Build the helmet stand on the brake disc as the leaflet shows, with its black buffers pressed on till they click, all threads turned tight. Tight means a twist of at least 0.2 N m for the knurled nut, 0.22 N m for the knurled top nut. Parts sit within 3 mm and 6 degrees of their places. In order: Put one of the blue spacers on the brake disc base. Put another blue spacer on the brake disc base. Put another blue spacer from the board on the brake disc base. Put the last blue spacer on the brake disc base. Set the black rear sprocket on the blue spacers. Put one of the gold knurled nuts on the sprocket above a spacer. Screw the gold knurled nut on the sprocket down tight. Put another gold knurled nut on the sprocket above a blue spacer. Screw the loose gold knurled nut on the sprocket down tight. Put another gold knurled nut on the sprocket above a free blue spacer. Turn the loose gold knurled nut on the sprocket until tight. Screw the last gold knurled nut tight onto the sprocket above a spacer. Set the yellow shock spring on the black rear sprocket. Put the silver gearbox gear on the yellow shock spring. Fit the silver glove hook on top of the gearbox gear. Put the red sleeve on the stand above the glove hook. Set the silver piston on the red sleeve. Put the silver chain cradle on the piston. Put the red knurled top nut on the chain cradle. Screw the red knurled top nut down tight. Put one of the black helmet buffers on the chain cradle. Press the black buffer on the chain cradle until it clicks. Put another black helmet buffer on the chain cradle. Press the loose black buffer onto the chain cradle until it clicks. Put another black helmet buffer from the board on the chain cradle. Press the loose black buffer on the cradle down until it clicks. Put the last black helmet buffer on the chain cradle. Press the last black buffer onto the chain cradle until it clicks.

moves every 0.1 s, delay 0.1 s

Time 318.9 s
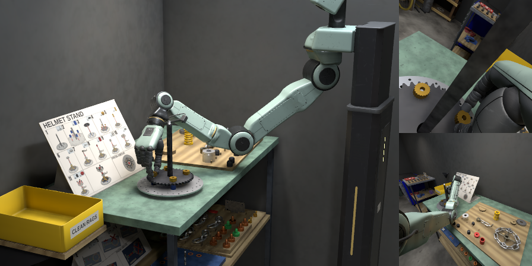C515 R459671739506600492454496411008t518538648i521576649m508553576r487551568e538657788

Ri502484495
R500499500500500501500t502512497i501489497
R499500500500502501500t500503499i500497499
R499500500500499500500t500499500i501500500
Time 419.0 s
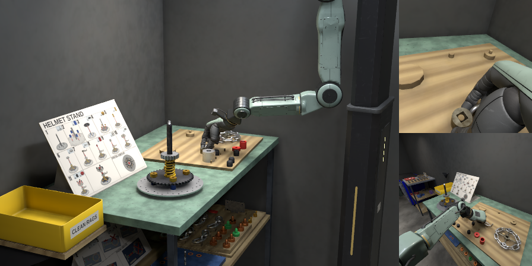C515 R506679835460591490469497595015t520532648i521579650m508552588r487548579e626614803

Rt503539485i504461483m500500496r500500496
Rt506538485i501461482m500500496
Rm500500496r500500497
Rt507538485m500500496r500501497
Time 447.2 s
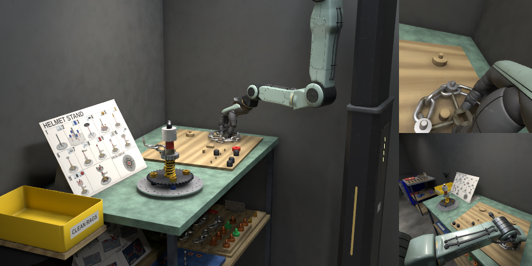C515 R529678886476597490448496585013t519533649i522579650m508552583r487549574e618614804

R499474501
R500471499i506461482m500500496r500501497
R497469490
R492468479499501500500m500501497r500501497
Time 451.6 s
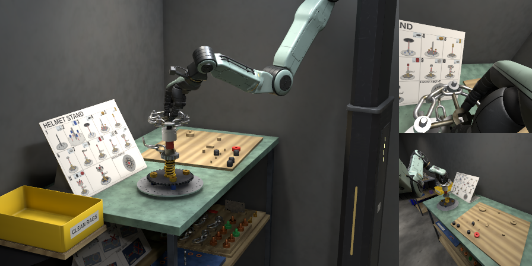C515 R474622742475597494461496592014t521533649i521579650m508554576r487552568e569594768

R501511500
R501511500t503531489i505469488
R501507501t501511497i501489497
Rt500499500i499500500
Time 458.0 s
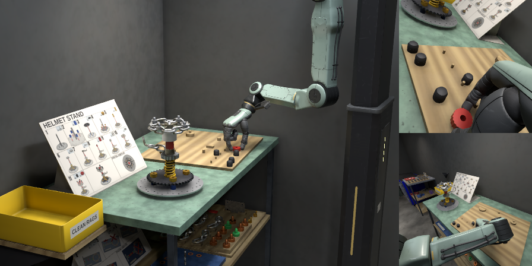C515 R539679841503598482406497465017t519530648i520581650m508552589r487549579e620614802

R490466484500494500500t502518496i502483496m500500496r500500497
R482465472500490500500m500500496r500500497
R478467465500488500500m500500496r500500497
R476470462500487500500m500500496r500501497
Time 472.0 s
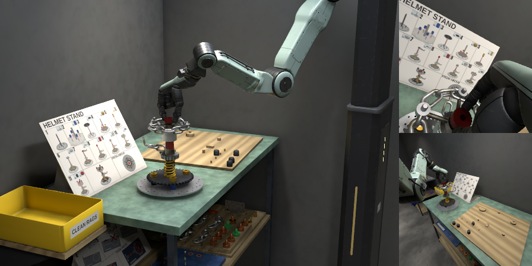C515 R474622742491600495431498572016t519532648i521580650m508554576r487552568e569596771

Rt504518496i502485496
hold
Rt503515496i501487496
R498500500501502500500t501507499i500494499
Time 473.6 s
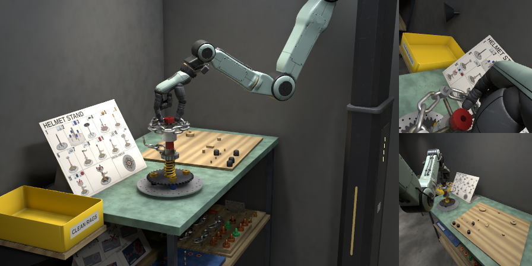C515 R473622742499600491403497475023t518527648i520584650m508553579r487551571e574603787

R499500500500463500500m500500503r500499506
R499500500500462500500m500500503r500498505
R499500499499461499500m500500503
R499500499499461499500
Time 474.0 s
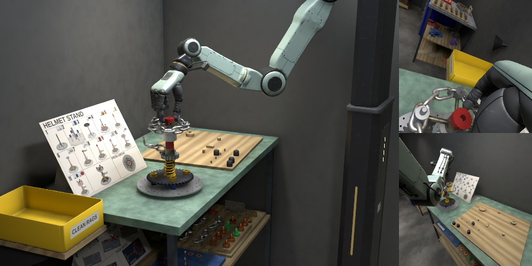C515 R473622742503600492431497427024t519527648i520586650m508553585r487549578e565599791

R499499500499461499500m500500503
R500499500500462499500
R500499499500464500500m500500502
R500499499500467500500i500498500
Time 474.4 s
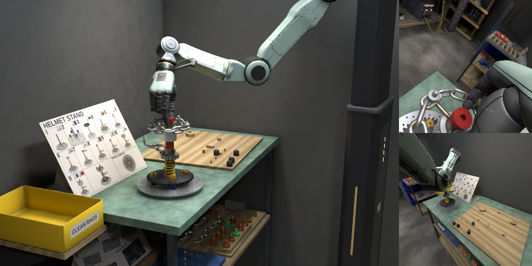C515 R473622742508600495483497401023t519527648i520586650m508553588r487548579e550588791

R500499499500478499500t501504500i501495500
hold
R501500501500511500500i501495500
R501499501500526500500t501500500i500499500
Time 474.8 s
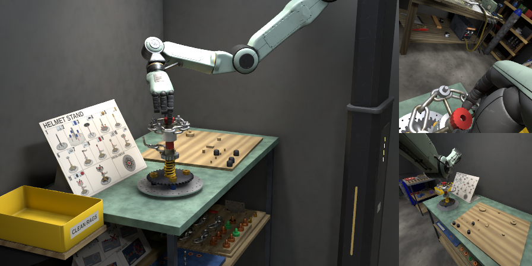C515 R473622741509600498516497401019t519529648i520582650m508553589r487548579e541578789

R501500502500533500500t501510498i501490497m500500498r500500498
R501500502500537500500t502519495i503481494m500499496r500500496
R501500501500539500500t502523493i503476492
R500500501500539501500m500500496r500500496
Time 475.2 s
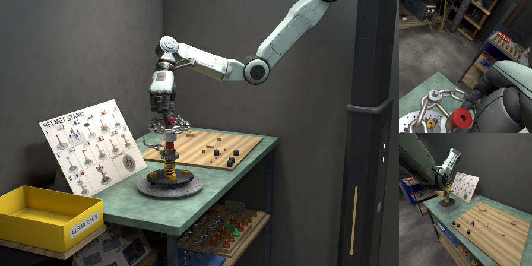C515 R473622742508600494471497404016t519531648i521581650m508553588r487548577e553590792

R501500501500538501500t503522494i503476493m500500496r500500497
R501499501500538501500m500500496r500500497
R501499501500537500500m500500496r500501497
R501500501500537500500
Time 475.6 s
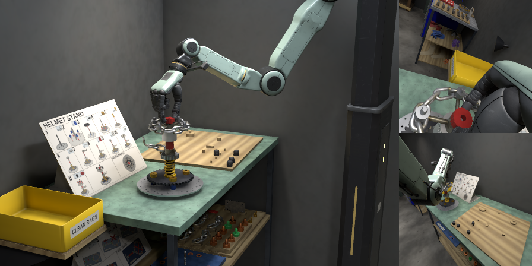C515 R473622742503600491423497437015t519531648i520580650m508552582r487549573e568600791

R501500500500537500500t502522494i504477493m500500496r500501497
R501499500501537500500
R501500500501537500500t501521494i503479493m500501497r500501497
R501500500501537500500t502520495
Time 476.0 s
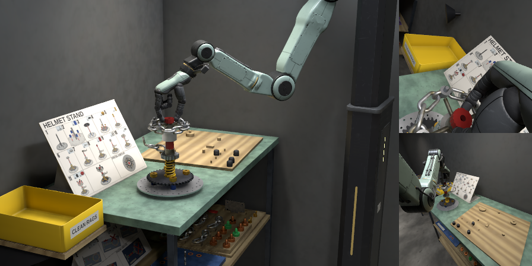C515 R473622742498600490401497488016t520531648i521580650m508552578r487550569e575603786

R501500500501537500500i503480494m500502498r500502499
R501500500501538500500t502521495i504479494m500501499
R501500500500539500500
R500500500500539500500
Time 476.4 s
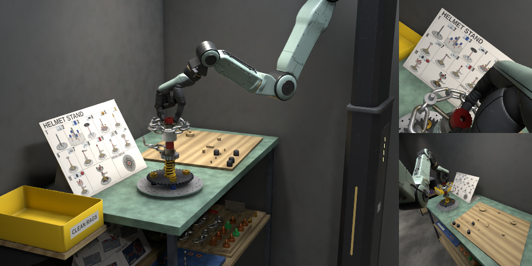C515 R473622742493600493410497543017t519531648i521579650m508554576r487552568e574601778

R500499499501534499500t501514497i501486496
R500499499501522499500t501504499i500497499
R500500500501505500500t501500500i500501500
R500500501500483500500t501499500i500501500
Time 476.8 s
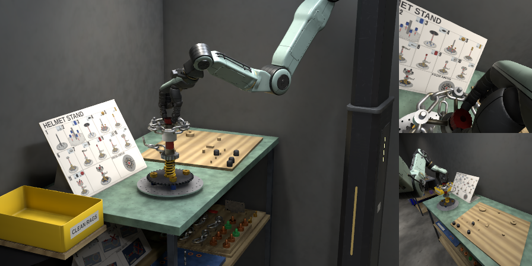C515 R473622742491600497440497580018t518530648i521580650m508554576r487552568e567594769

R499500501500467499500
R499500502500462500500t501499500i500501500
R499500502500461500500t501498500i500502500
R499501501500461500500t500498500
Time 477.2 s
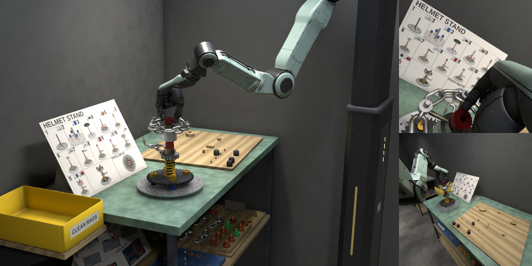C515 R473622742493600494414497552021t519528648i521581650m508554576r487552568e572599776

R499501500499462500500
R500500500499462500500t499500500i499501500m500499505r500498504
R499499501499462500500i499502500m500499507r500497507
R499500501499462500500t500501500m500500507r500497508
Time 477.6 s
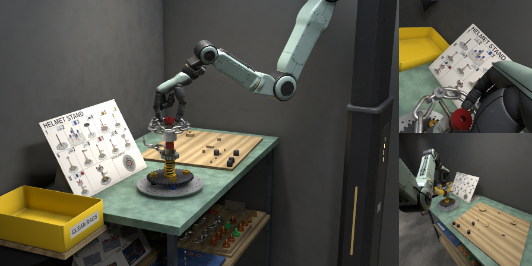C515 R473622742497600492400497497023t519527648i521583650m508554577r487551569e575603785

R499500500499462500500m500500507r500499507
R499500500499463500500m500499506r500500505
R499500500499463500500m500500503r500500503
R499500499499461500500m499500502
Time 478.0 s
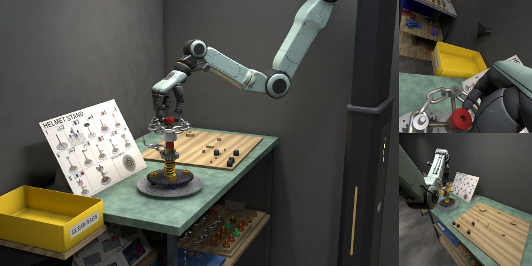C515 R473622742502600492417497444022t519527648i520585650m508553586r487549578e569601790

R499499499499461499500m499500502
R499499500499461499500
R500500500499461499500i499500500
R500499499499462500500m500500501
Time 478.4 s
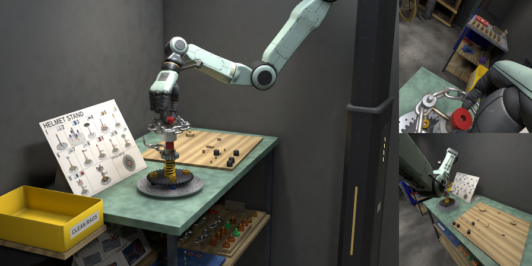C515 R473622742507600495462497408022t519528648i520585650m508552589r487548579e556593792

R500499499499464500500
R500498500499472499500t500503500i500496500
R500498500500485499500t500504500i501494500
R500499500500502500500t500504500
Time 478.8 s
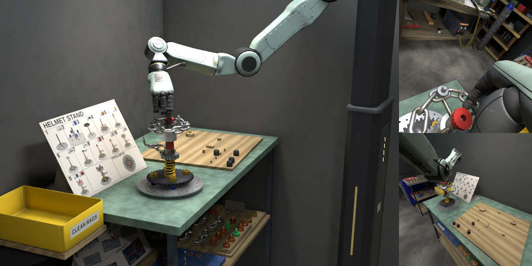C515 R473622741509600497513496401022t519528648i520585650m508552589r487548579e542579789

R501500501500519500500t500499500i500498500
R501500501500530500500t501509498i501491498m500500498r500500499
R501500501500535500500t502519495i502481494m500500496r500500496
R501500501500538500500t503525493i504476492
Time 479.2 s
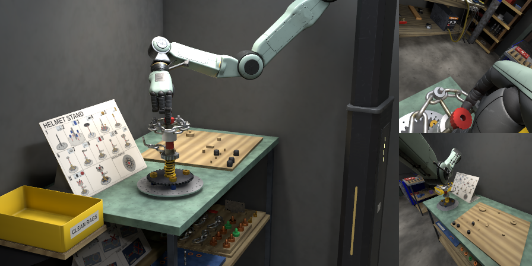C515 R473622742509600496491497400018t519530648i520581650m508552589r487548579e547585791

R501500501500539500500m500500496r500500496
R501500501500539501500t504525493i504477493m500500496r500500497
R501500501500538501500m500500496r500500497
R501500501500537500500t505524494m500500496r500501497
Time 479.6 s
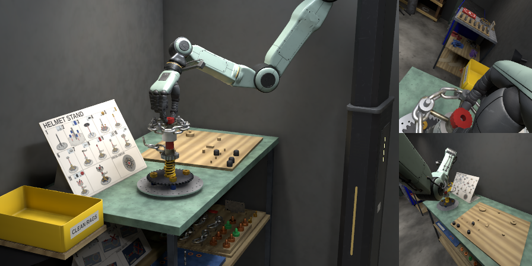C515 R473622742505600492438497422015t518532648i522579650m508552584r487549574e563597792

R501500500500537500500t505522494i502478493m500500496r500501497
R501500500500537500500t504519495i501480494m500500496r500501497
R501500500501536500500t504517496i501483495m500500497r500501497
R500500500501535500500t503515496i502485496m500501497
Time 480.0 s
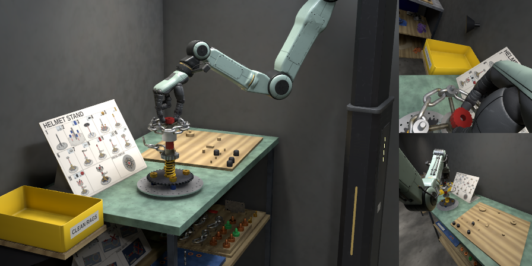C515 R473622742500599490406497467015t519532648i521580650m508552579r487550570e573603789

R500500500501536501500t503514496i502486496r500501498
R501500500501537500500m500501499r499502499
R500500499501538500500
R500500499501538500500t502519495i502483495
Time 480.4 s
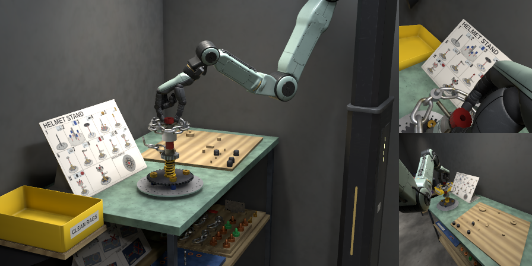C515 R473622742495600491402497521016t520531648i520580650m508554576r487551568e576602782

R501499499501539500500t503522494i503481494
R500499499501539499500t503525493i503479493
R500499499501529499500
R500499500500513500500
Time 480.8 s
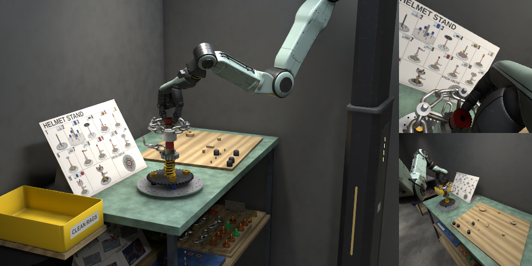C515 R473622742491600496431497572016t519531648i520579649m508554576r486552568e569596771

hold
hold
R499499501501500499500t505520495i503483495
R499499500501502499500t502510498i501492498
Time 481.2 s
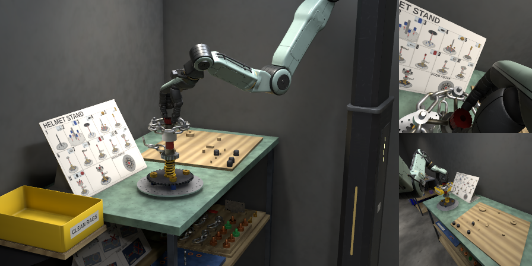C515 R473622742490599497439497579016t519531648i520579649m508554576r486552568e568594769

R500499500500501500500t499500500i500501500
R499499501500486500500
R499500501500470500500t500499500
R500500502500462500500i500501500
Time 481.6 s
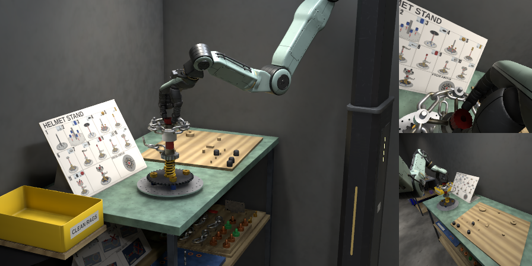C515 R473622742491600497434496575019t518529649i520581650m508554576r486552568e568595770

R500500502500461500500t500500499
R500501501499461500500t500499500i500502500
R499501500499462500500
R499501500499463500500i500501500
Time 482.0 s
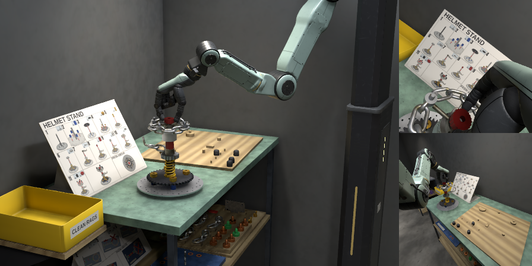C515 R473622742495600493404497527021t519528648i520582650m508554576r486552568e575602780

R499500500499464500500
R500501501499464500500m500499503r500499502
R500500500499464500500i499501500m500499507r501497507
R499500500499464500500i499502500m500498509r501497508
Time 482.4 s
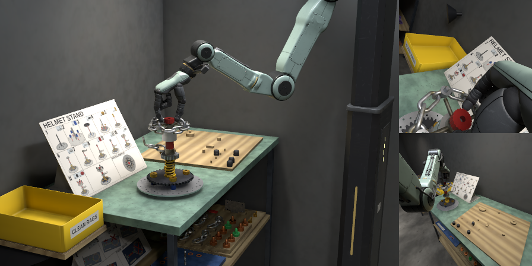C515 R473622742499600491404497473022t519527649i520583650m508553576r486552568e574603788

R499500500499463500500m500498506r500498508
R499501500500462500500t501500500i500501500m500499504r500499505
R499500499500461500500m500500503r500500503
R500500499499461499500r500500502
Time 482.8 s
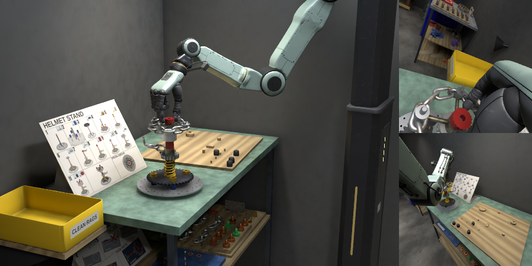C515 R473622742503600492432497426022t519527649i520585650m508551585r486549578e565599791

R500500499499461499500m500501502
R500499500499462499500m500501502
R500499499500464499500m500501502
R500499499500468499500t500502500i500499500m500501502
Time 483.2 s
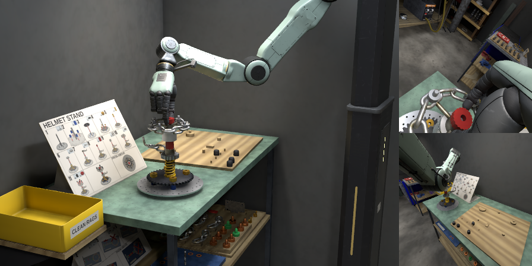C515 R473622742507600495484497401022t520527649i520585650m508551588r486549579e550587791

R501499499500479500500t500505500i500496500
R501499500500494500500
R501500501500512500500t499500500i500496500
R501500501500526500500t500502500
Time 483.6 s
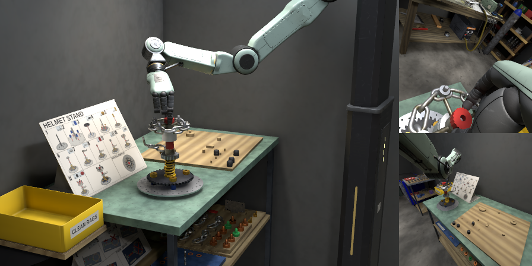C515 R473622741509600498516497401019t520530649i520583650m508552589r486549580e541578789

R501500501500534500500t501511498i501490498m500500498r500500498
R500500501500538500500t502521495i503481495m500500496r500500496
R501500501499539500500t504525493i504477493
R501500501499539500500t504523493m500500496r500500496
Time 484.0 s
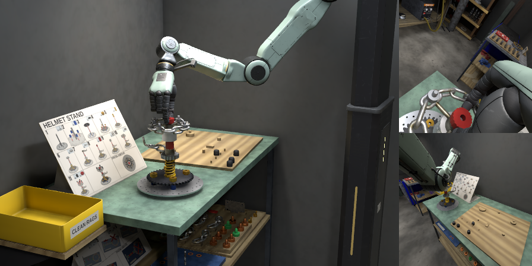C515 R473622742507600495469497405016t518531649i520581650m508552587r486549578e554591792

R501500500500538500500t504524493i503478493m500500496r500500497
R502499500501537500500t504522494m500500496r500500497
R501499499501537501500i503479494m500500496r500501497
R501500499500536501500t504521494i503480494m500500496r500501497
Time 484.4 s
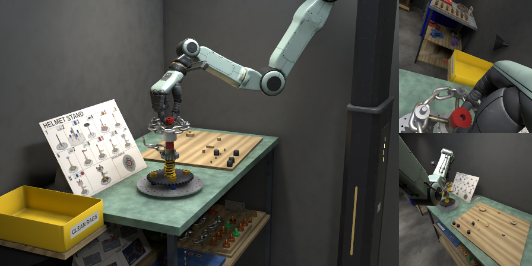C515 R473622742504600491422497437015t518532648i520580650m508552582r486549573e567600791

R501499500500535501500t504520495i503482495m500500496r500501497
R501499499501536500500t504518496i502484496r500501497
R501500499501536500500t504517496i502485496m500501498
R500500499501536500500t504516496i502486496r500501498
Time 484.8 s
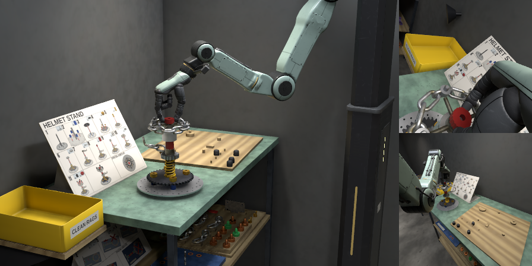C515 R473622742498600490401497487015t518532649i520580650m508552577r486550569e575603786

R500499499501537500500t504515497i502487497m500501499r500501499
R500500499501538500500t503514497i502488497m500501499r500501499
R500500498501539500500
R500499498501539500500
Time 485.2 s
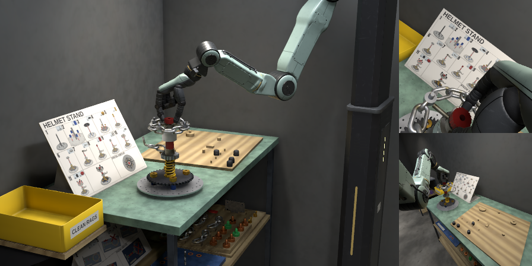C515 R473622742493599492409497542017t519531649i520580650m508554576r486551568e574601778

R499499499501536500500t502510498i501492498
R499499499501524500500t501503500i500498500
R499499500501507499500t501500500i500501500
R499500500501485499500t501500500
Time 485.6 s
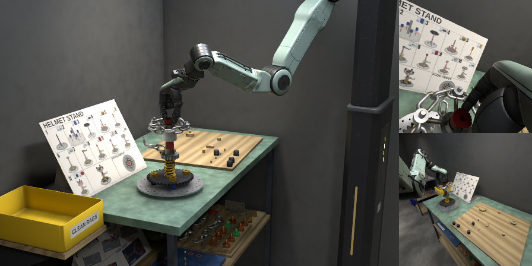C515 R474622742490599497440497580018t517530649i520580650m508554576r486552567e568594769

R499500501500469500500t501500500i500501500
R500500502500462500500t501499500
R499500502500461500500t501497500i500503500
R499500501500462500500i500502500
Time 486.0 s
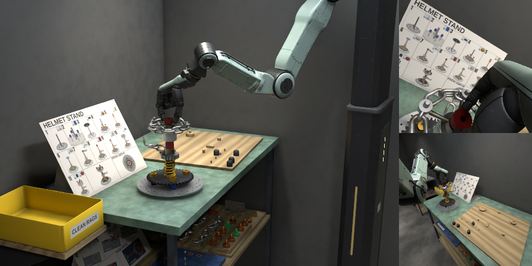C515 R473622742493600494415497552020t518529649i520582650m508554576r486552567e573599776

R499500500500462500500
R499501500499463500500m500499506r500498505
R499500500499464500500i499501500m500499507r500497508
R499500500499464500500t500501500m500500507r500498509
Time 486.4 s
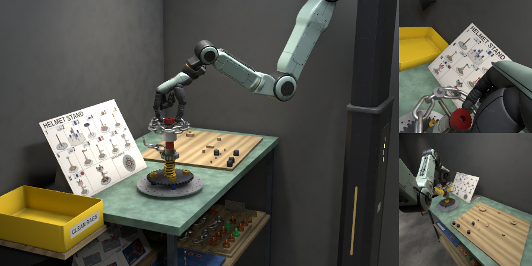C515 R473622742497600492400497498024t519526649i520584650m508554577r486551568e575603785

R499500500499464500500m500501505r500499507
R499501500499464500500m500501504
R499500500499464500500r500500503
R499500500500463500500m500500502
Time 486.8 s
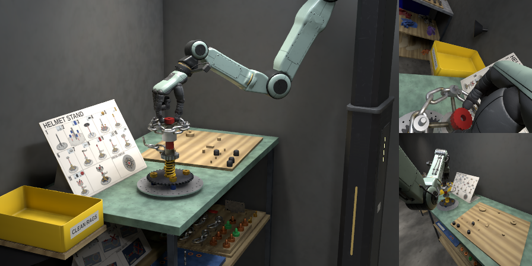C515 R473622742502600491415497447023t519527649i520585650m508554585r486548578e570601790

R499500499500461500500m500500502
R499500499499461499500
R499499499499461499500m499500502
R499499500500462499500m499499502
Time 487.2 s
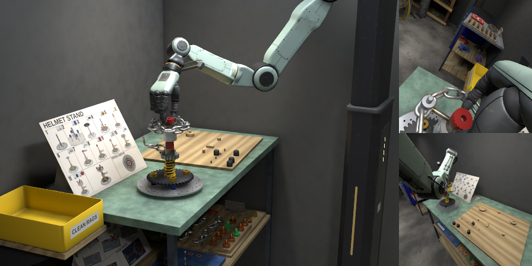C515 R473622742506600494458497409023t519527649i520585650m508554587r486549580e557594792

R500499500500464499500
R500499499500469499500t500504500i500497500m500499501
R500499499500480500500t500506500i500495500
R501499500500495500500t500502500i500497500
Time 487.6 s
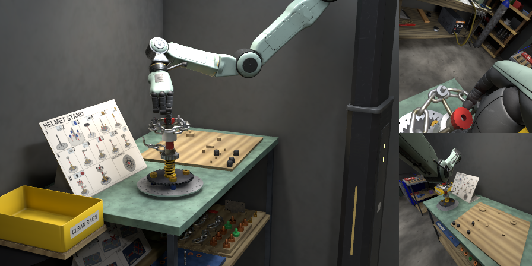C515 R473622742509600498510497401022t519528649i520585650m508553589r486549580e543580789

R501499501500514500500t501508498i501493498m500500499r500500499
R501500501500528500500t501515496i502487497m500500496r500500496
R501500501500534500500t502520494i503483495
R501499501500537500500t503523493i503479494m500500496r500500496
